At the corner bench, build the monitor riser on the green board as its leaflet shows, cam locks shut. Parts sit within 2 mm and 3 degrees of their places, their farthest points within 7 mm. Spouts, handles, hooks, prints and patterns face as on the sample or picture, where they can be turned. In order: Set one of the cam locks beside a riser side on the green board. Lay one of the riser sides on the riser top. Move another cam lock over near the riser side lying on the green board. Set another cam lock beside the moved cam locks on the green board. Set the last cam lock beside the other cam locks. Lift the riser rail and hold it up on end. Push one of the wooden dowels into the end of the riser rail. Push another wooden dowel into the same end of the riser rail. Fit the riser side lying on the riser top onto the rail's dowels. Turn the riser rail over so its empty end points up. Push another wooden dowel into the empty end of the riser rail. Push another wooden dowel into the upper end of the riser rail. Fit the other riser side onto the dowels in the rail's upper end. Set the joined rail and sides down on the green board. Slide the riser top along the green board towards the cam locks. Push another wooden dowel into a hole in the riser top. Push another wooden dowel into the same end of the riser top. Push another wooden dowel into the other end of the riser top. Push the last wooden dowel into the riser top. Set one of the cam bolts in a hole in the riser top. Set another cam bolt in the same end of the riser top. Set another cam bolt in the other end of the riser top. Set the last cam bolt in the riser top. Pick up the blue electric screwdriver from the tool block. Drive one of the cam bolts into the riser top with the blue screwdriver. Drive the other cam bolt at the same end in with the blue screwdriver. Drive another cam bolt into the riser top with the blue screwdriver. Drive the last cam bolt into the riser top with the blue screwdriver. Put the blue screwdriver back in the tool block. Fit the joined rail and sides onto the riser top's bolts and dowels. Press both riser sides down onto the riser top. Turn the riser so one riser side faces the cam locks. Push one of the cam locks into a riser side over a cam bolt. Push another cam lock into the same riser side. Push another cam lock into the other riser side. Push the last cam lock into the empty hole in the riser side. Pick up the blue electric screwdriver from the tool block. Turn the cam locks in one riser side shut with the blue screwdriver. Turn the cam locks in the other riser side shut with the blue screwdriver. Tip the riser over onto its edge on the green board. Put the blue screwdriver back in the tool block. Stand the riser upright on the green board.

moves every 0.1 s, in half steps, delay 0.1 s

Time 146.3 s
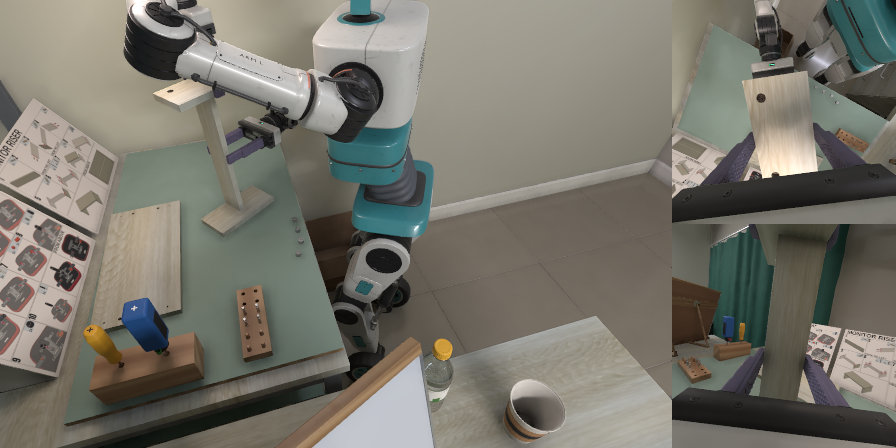C544 R414641465438499422422500562071e505639575 L418595465499600500578501438100e433546393

L500502500499486498500
L502502503499468498500
R501498497497498502500 L503502505499448498500
R500498496492494507500 L502502508499430498500e509482507
R496494493484490512500 L502502511499422498500e512478509
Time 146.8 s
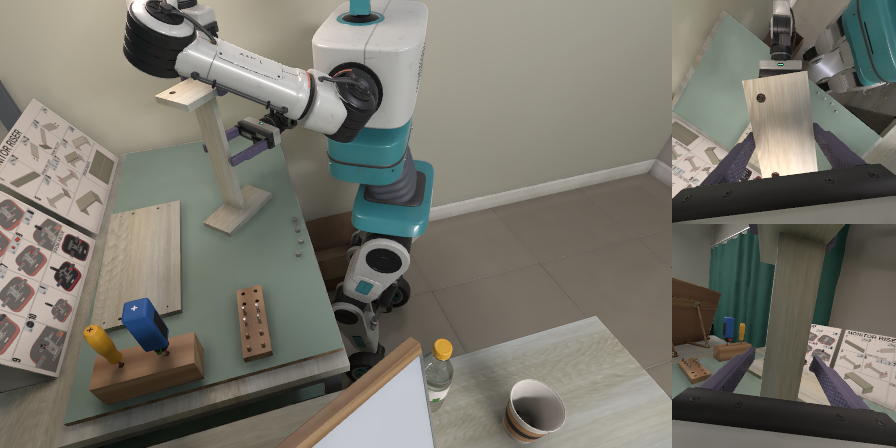C544 R413641465438498421421500562104e504638575 L418595465499600500590501457100e434545393

R494490490477486516500e448472498 L502502511499420498500e511480510
R494490490473484518500e444478487 L501502509499418498500e510482508
R495490491473484518500e450490474 L497502506499418498500e510482508
R499492491479488512500e464498475 L497502506502418499500
R499494494486492508500e476498482 L495502507502418499500
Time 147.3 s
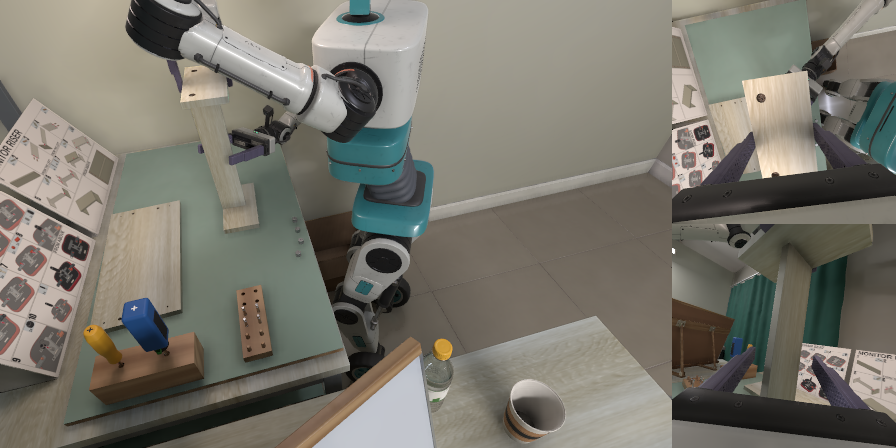C544 R412639463451472417414500551104e491633573 L418595468499600500595501531100e437539396

L496502509502422499500
R500500500498500501460 L494502510502428499500
R500500500500500500460 L495502507502444499500
R500500500500500500460 L498502504502464499500e507490505
L498502501502482499500
